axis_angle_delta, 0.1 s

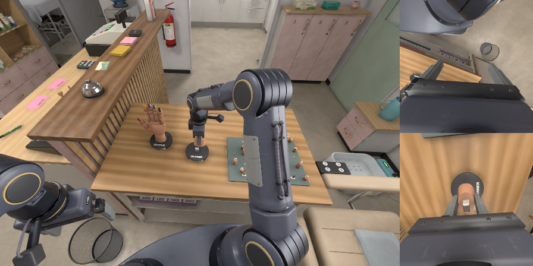R 529 -157 113, -1 -1 -100, -95 32 0, 37. L 221 214 292, 0 0 -100, 0 100 0, 110. Camera 47 -20 738, 63 -18 -76, -27 -96 0

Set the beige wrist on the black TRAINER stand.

right position: 0.3 1.4 -1.7; rotation: 0.73 -0.03 -0.68 0.8; gripper: 0.0
left position: 0.0 0.0 0.0; rotation: 0.02 0.14 0.99 0.1
